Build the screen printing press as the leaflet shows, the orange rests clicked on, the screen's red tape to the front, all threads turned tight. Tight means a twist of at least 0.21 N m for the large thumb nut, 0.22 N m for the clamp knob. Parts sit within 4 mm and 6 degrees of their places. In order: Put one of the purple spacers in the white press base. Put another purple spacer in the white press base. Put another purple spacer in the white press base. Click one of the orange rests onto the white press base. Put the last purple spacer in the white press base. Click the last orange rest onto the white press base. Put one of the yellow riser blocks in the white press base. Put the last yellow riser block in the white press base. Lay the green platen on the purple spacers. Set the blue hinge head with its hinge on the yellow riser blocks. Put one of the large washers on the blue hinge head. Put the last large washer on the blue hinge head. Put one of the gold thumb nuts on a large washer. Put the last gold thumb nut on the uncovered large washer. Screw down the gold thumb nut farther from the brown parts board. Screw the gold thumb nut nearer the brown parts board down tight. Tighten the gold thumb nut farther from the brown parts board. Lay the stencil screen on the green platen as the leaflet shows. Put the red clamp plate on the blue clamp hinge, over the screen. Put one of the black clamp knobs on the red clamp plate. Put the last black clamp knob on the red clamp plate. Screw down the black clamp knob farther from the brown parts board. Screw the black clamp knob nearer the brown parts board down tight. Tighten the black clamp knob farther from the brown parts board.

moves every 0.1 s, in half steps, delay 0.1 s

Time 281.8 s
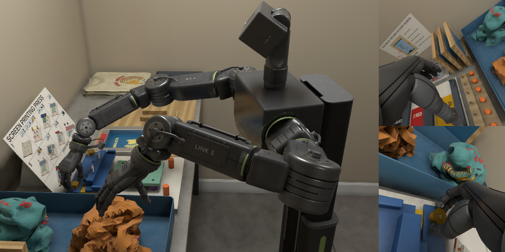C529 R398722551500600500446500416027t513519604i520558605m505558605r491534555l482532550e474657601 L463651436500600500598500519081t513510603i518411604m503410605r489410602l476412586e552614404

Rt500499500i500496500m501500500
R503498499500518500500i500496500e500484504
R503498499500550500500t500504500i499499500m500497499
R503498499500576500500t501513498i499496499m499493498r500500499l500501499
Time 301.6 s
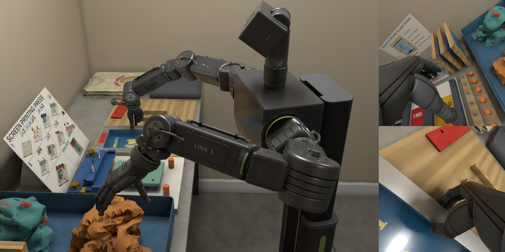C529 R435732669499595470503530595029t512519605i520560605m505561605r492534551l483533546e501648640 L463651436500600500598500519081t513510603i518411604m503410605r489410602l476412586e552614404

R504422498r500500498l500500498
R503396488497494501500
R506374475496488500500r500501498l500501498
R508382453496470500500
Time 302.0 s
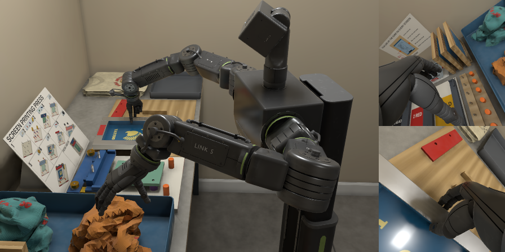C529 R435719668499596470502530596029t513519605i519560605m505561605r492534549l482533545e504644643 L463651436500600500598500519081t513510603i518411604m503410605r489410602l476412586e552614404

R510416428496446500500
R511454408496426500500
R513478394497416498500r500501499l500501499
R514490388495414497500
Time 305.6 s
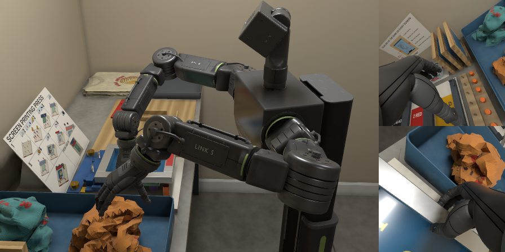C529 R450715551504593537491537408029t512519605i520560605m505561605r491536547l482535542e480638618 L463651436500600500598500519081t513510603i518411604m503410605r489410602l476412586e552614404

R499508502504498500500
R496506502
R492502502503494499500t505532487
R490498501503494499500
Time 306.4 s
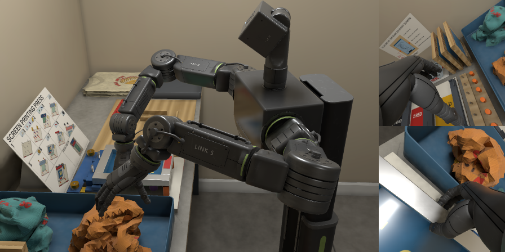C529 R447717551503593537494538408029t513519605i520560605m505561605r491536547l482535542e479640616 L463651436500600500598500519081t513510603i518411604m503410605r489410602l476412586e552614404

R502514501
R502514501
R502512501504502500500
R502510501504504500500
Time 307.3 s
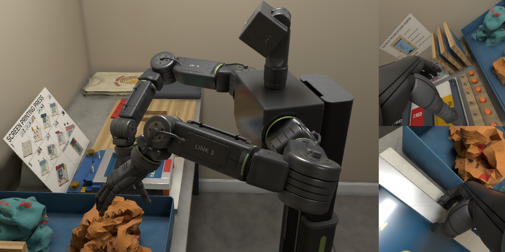C529 R447721551503592538492538408029t513519605i520560605m505561605r491536547l482535542e478642615 L463651436500600500598500519081t513510603i518411604m503410605r489410602l476412586e552614404

Rt501509498i499496499m500496499
Rt500499500i500501500m500501500
R502496501i501502500m500502500
Rt500499499i500502500m500503500
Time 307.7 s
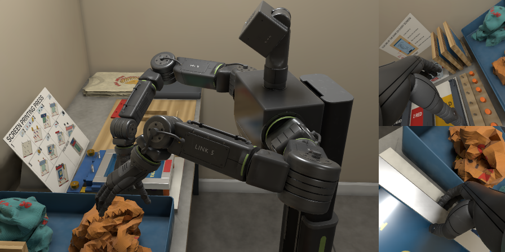C529 R447721551503593537492537407031t512517605i520561605m505561604r491536547l482535542e479642616 L463651436500600500598500519081t513510603i518411604m503410605r489410602l476412586e552614404

R502492501t500499499i500502500m500503500
R502472501t500495499i500505500m500505500r500499501l500500501
R503448502t500490500i500508500m500508501e504470505
R503432502t500493500i500506500r500498505l500499503
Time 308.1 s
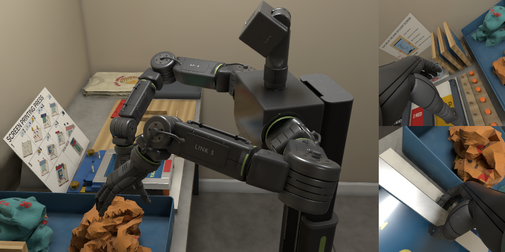C529 R447719551503593538492538408038t512514604i520564605m505565604r491536547l482535543e479641616 L463651436500600500598500519081t513510603i518411604m503410605r489410602l476412586e552614404

R503432502t500497500i500502500m500502500r500499504l501498505
R502452501t500501500m500499500
R502476501r500500502l500500503
Rl500500501
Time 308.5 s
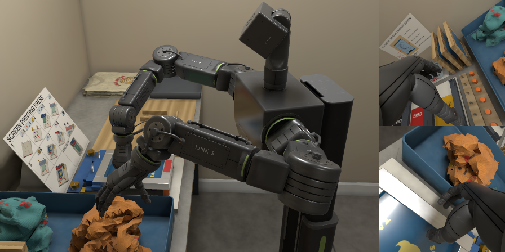C529 R447708551503592538492538408049t512508604i520569605m505570605r491534552l482533548e480635618 L463651436500600500598500519081t513510603i518411604m503410605r489410602l476412586e552615404

Rr500500502l500500501
Rl501500501
Rr500500502
Rl500500501
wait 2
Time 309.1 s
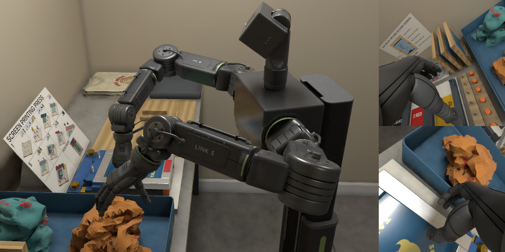C529 R447708551503592538492538408048t512509604i520569605m505569605r491534555l482533550e480635618 L463651436500600500598500519081t513510603i518411604m503410605r489410602l476412586e552615404

R502500504
Rl501500500
hold
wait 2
B499498500
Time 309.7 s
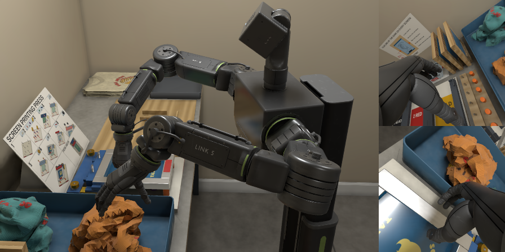C529 R447708551503592538492538408048t512509604i520569605m505569605r491534555l482533550e480635618 L463651436500600500598500519081t513510603i518411604m503410605r489410602l476412586e552615404

B497490500
B495478500
B492467501
R501500513 B490458500
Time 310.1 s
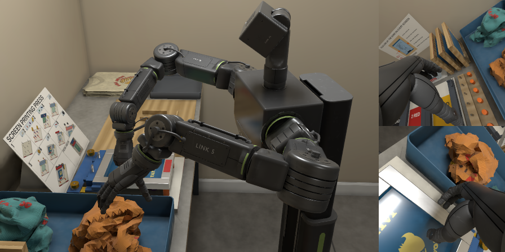C529 R448708557503592539492539408048t512509604i520569605m505569605r491534555l482533550e480635623 L463652441500600501598500519081t513510603i518411604m503410605r489410602l476412586e553615408

B488450500
B486444500
B485440500
B484438500
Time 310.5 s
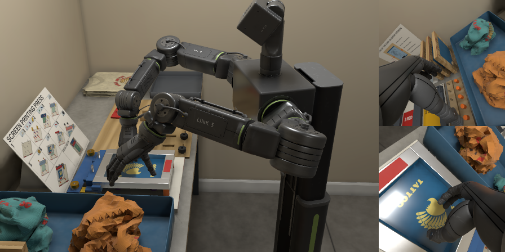C529 R449708585503592538492538408048t512509604i520569605m505569605r491534555l482533550e482635652 L465651469500600500598500519081t513510603i518411604m503410605r489410602l476412586e554615437

B484438500
B485440500
B486444500
B488450501
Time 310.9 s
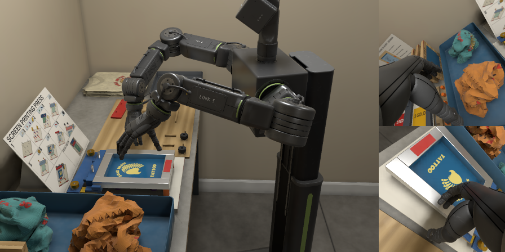C529 R451708613503593538492538408048t512509604i520569605m505569605r491534555l482533550e483635679 L466651497500600500598500519081t513510603i518411604m503410605r489410602l476412586e556615464

B490458500
B492467500
B494477500
B497489500
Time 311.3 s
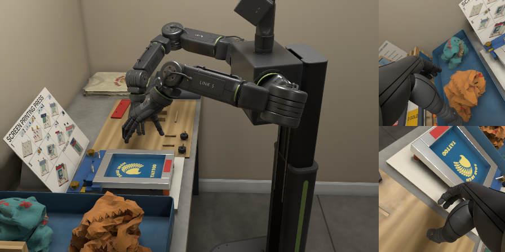C529 R451708628503593538492538408048t512509604i520569605m505569605r491534555l482533550e484636694 L467651513500600500598500519081t513510603i518411604m503410605r489410602l476412586e557615480

hold
hold
hold
hold
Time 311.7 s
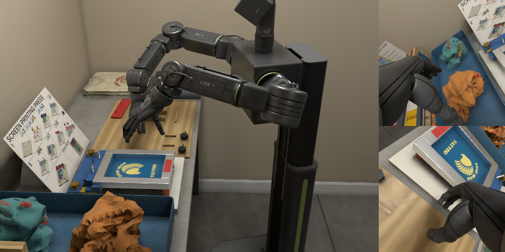C529 R452708628503592538492538408048t512509604i520569605m505569605r491534555l482533550e484636695 L467652512500600500598500519081t513510603i518411604m503410605r489410602l476412586e557615481

hold
R491506537496514502500t500497500i500503500m500503500
R475512569494530506500t500494500i500506500m500506500
R460520607491548511500
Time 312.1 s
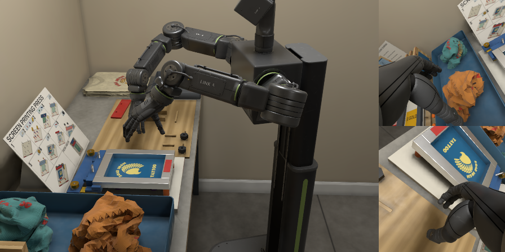C529 R450709633505593536485536408053t512506604i520572605m505572605r491534555l482533550e486636699 L467651513500600500598500519081t513510603i518411604m503410605r489410602l476412586e557615481

R452524631489560514500e562516577
R447526646489566514500
R447526651489566514500
R447526651489566514500
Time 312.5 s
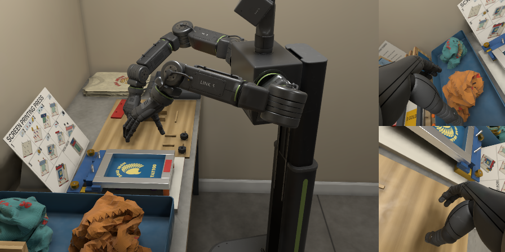C529 R441714656509596527450528418059t512503604i520575605m505575605r491534555l482533550e498640712 L467651513500600500598500519081t513510603i518411604m503410605r489410602l476412586e557615481

R447528651488568516500e555516544
R447528651489568517500
R447528651489568517500
R447528651490568515500
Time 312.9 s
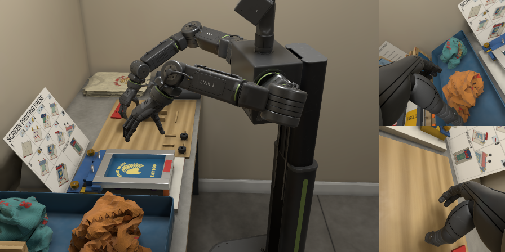C529 R431719682509598516419517443059t512503604i520575605m505575605r491534555l482533550e507643719 L467651513500600500598500519081t513510603i518411604m503410605r489410602l476412586e557615481

R445528650489568514500
R445528650488568516500
R446526648489566517500
R450524639490562515500e477518483
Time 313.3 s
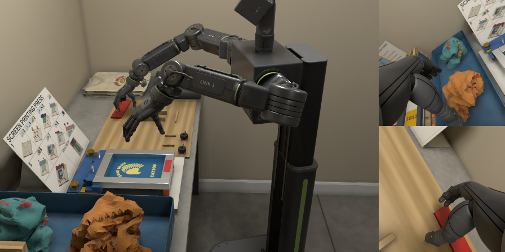C529 R422724708505600505402506479059t512503604i520575605m505575605r491534555l482533550e509646720 L467651513500600500598500519081t513510603i518411604m503410605r489410602l476412586e557615481

R457522624491556513500
R463518602494546513500
R471512576496536510500
R483508546498522506500
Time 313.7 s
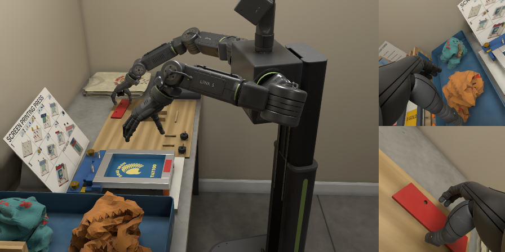C529 R415728727499600499400500509059t512503604i520575605m505575605r491534555l482533550e504650717 L467651513500600500598500519081t513510603i518411604m503410605r489410602l476412586e557615481

hold
hold
hold
hold
hold
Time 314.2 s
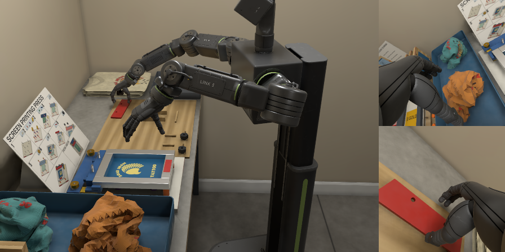C529 R414728729498600499401498513059t512503604i520575605m505575605r491534555l482533550e503651716 L467651513500600500598500519081t513510603i518411604m503410605r489410602l476412586e557615481

hold
R500496496
hold
hold
hold
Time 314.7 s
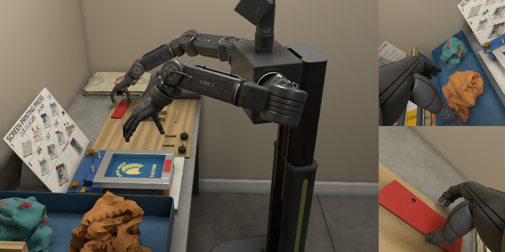C529 R413728729498600499401498513059t512503604i520575605m505575605r491534555l482533550e503651716 L467651513500600500598500519081t513510603i518411604m503410605r489410602l476412586e557615481

R503502492501502498500
R502506489502502497500
R502512489
R502520494
R502528497
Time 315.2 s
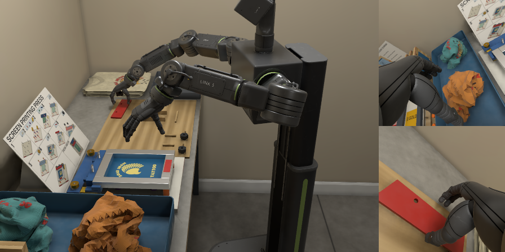C529 R413730728499600500401500514059t512503604i520575605m505575605r491534555l482533550e502652715 L467651513500600500598500519081t513510603i518411604m503410605r489410602l476412586e557615481

R503534499
R503528499
R503522499
hold
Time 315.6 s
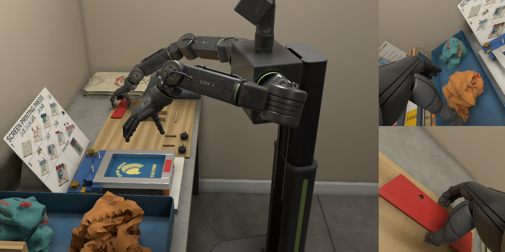C529 R413735728500600500401500514059t512503604i520575605m505575605r491534555l482533550e500655713 L467651513500600500598500519081t513510603i518411604m503410605r489410602l476412586e557615481

R503504499
hold
hold
hold
Rt500507500i500494500m500495500
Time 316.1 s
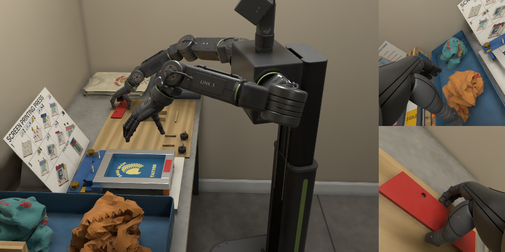C529 R413736728499600500401499514060t512503604i520575605m505576605r491534555l482533550e500656712 L467651513500600500598500519081t513510603i518411604m503410605r489410602l476412586e557615481

R500500500501500498500
Rt500507500i500494500
Rt500506500i499500500m500495500
Rt500501500i500501500m500495500
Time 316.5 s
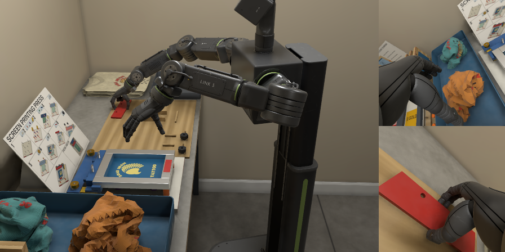C529 R413736728500600500401500514050t512508604i520571605m505571605r491534555l482533550e500656712 L467651513500600500598500519081t513510603i518411604m503410605r489410602l476412586e557615481

hold
Rt501505500i500497500m500499500
Rt501511500i499494500m500497500r500500499l500500499
Rt501517498i499491499m500494499r500500498l500500498
Rm500493499
Rt501516498i500491500m500492499r500500498l501500498
Rt501516498r500500498l501500498
Rr500500498
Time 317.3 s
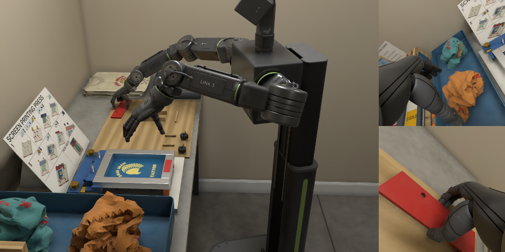C529 R413736728500600500401500514047t512510604i520569605m506570605r491534552l483533547e500656712 L467651513500600500598500519081t513510603i518411604m503410605r489410602l476412586e557615481

hold
R502498497r500500498l500500498
R501492498
R501486498
R501480498r500501498l500501498
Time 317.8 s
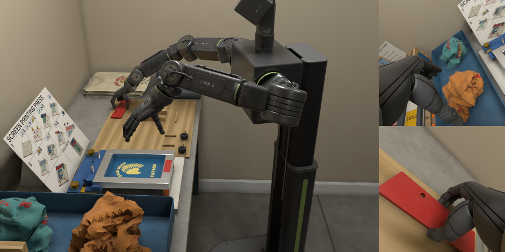C529 R413736728500600500401500514047t512510604i520570606m506570605r492534550l482533545e500655712 L467651513500600500598500519081t513510603i518411604m503410605r489410602l476412586e557615481

R503460499
R503430499e514458519
R503396495e523440527
R504368490r500501499l500501499
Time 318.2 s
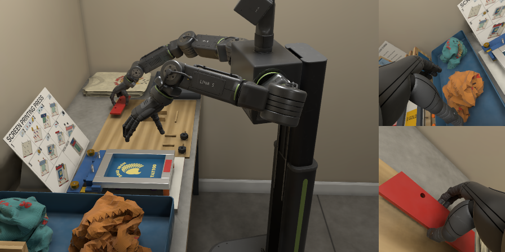C529 R413726728500600500401500514047t512510604i520569606m506570605r492535548l482534543e503649715 L467651513500600500598500519081t513510603i518411604m503410605r489410602l476412586e557615481

R504364464
R505382425
R505416387500498500500
R505452358
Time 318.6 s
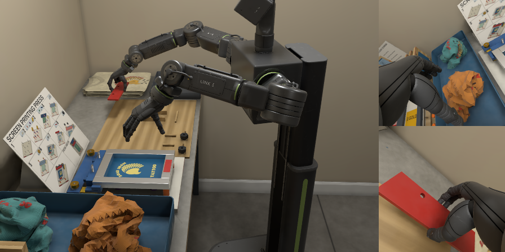C529 R413707720500600500401500514047t512510604i520569606m506570605r492535547l482535542e507642719 L467651513500600500598500519081t513510603i518411604m503410605r489410602l476412586e557615481

R504478344e477482483
R506492338498498499500e461484473
R506496338e456482465
R508496339498496499500e445488456
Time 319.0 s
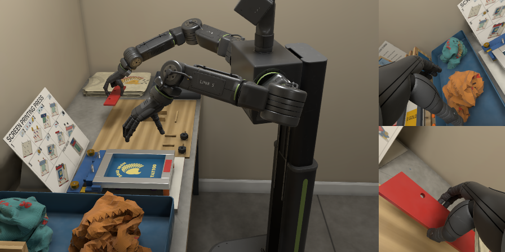C529 R413704690500600500401500513047t512510604i520570606m506570605r492535547l482535542e503638716 L467651513500600500598500519081t513510603i518411604m503410605r489410602l476412586e557614481

R508496339e442490449
R507496341e435490438
R507498341500498500500e431486425
R507498341e431488415
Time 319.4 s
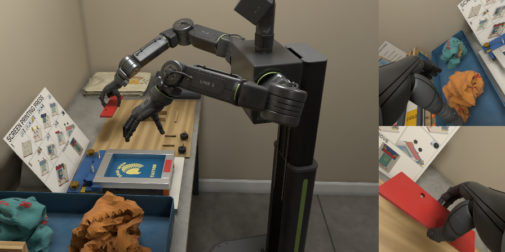C529 R414704663500600500401500511047t512510604i520570606m506570605r492535547l482535542e493636706 L467651513500600500598500519081t513510603i518411604m503410605r489410602l476412586e557615481

R507496341499498502500e431492407
R507496341497498501500e436496400
R507496341497496501500
R507496341
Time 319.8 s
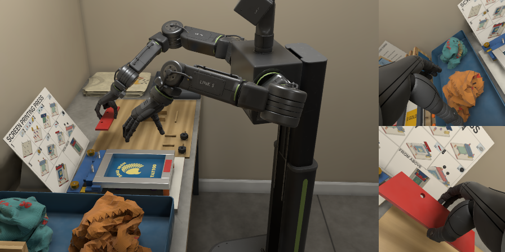C529 R414704635500600500401500510047t512510604i520569606m506570605r492535547l482535542e482634690 L467651513500600500598500519081t513510603i518411604m503410605r489410602l476412586e557615481

R507496341e452506377
R507498341500498500500e461508371
R507498341e469512362
R507496341e480518359
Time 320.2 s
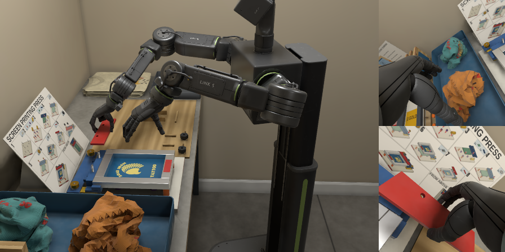C529 R414704607501600500400500509047t512510604i520570606m506570605r492535547l482535542e474636668 L467651513500600500598500519081t513510603i518411604m503410605r489410602l476412586e557615481

R508496349499498502500e491518361
R507496362499496502500e501518368
R507504388
R504518422
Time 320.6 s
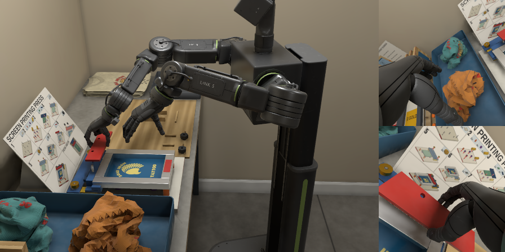C529 R415704584501600501400501508047t512510604i520569606m506570605r492535547l482535542e473638650 L467652512500600500598500519081t513510603i518411604m503410605r489410602l476412586e557615481

R502522456
R502516482
hold
hold
